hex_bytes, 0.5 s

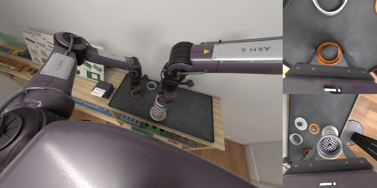R 122 458 253, 0 100 0, 8 0 -100, 79. L -42 647 424, 0 100 0, 42 0 -91, 95. Base. Camera 673, 0 84 53, 100 0 0

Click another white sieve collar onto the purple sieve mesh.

7FB7F67D78008008001B77FD7FC801800800800588800800800
